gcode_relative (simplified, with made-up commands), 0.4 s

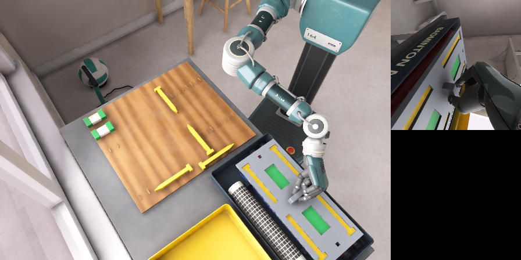R 609 226 95, 64 -20 -74, 29 96 0, 2, tips 16 35 124, 16 59 125, 7 45 62, -10 43 56, -22 42 51. Base. Camera 1013 168 1005, -38 -32 -87, -60 80 -3

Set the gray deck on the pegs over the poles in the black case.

G91 G1 X0.8 Y-1.8 Z-18.0 A1.3 B-0.1 C0.5 S0.0
